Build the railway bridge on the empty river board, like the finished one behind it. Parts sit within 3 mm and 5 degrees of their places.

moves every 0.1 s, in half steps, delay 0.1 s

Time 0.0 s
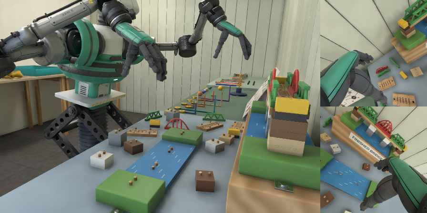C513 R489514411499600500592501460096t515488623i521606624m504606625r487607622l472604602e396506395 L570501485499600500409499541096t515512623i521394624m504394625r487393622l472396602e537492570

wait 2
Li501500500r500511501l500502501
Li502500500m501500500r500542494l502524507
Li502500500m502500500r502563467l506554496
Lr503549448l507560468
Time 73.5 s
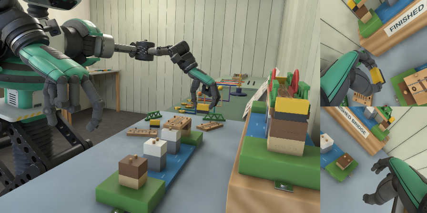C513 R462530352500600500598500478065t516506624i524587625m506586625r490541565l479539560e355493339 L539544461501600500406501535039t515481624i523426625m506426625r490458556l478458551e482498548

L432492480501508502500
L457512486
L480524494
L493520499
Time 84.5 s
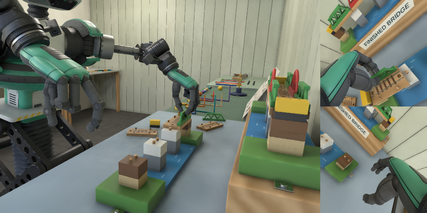C513 R462530352500600500598500478065t516506624i524587625m506586625r490541565l479539560e355493339 L521545438503600503411502545008t515466624i524442625m507443626r490458556l478458550e489502533

L499496503t500507500i500492500m500490500r500501502l500501503
L506482513500502500500r500501506l501503504
L517468528498506501500t500501500i500499500m500498500r500501504l501502505
L533478555498510501500t500505500i500495500m500496499l501501503
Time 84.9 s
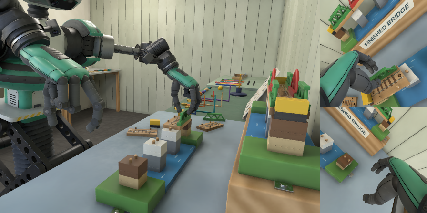C513 R462530352500600500598500478065t516506624i524587625m506586625r490541565l479539560e355493339 L521545439503600503411502546022t515471624i524435625m507435626r490459558l478459552e489501534

L547498582498514501500t500510500i500490500m500490499r500500502
L554514594499516503500t500515500i500485500m500485500l500500502
L557522595501518502500t500517500i500483500m500483500r500500502e462492567
L555532590501518502500t500516500i500485500m500486500r500500502e462494558
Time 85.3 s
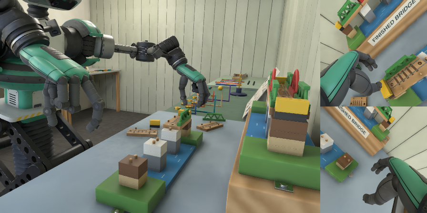C513 R462530352500600500598500478065t516506624i524587625m506586625r490541565l479539560e355493339 L531542454503600501416502554043t515482624i524424625m507424625r490459562l479461557e483500547

L551542587498516501500t500510500r500500502l501500502e464500548
L550550585498514501500r500500502e470504537
L549554586501514502500e477504528
L548554584501516502500
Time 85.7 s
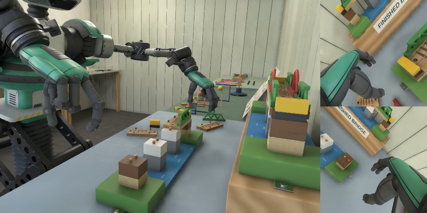C513 R462530352500600500598500478065t516506624i524587625m506586625r490541565l479539560e355493339 L542551472502600500423501564072t515497624i524409625m507410625r490459565l479461559e475500558

L550554583501516502500
L550552583500514500500
L545550578500514500500
L534542563500512500500
